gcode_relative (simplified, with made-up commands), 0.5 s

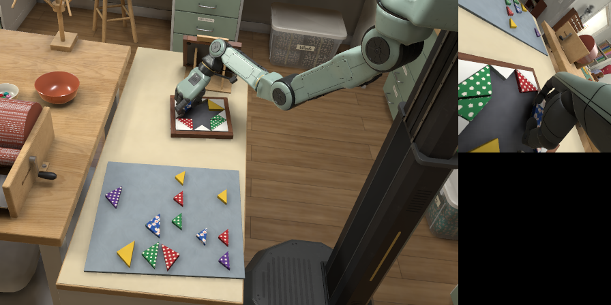R 584 -372 27, 16 -14 -98, 64 76 0, 22, tips 22 27 129, 22 84 131, 8 53 81, -13 50 71. Base. Camera 514 1056 1169, -6 -73 -68, -99 -4 13

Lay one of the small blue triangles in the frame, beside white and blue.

G91 G1 X0.5 Y-0.6 Z-0.5 A0.0 B0.0 C0.0 S20.8
M100 (thumb) 0.1 -1.7 1.0
M100 (index) -0.3 3.4 1.6
M100 (middle) 0.0 0.0 -1.3
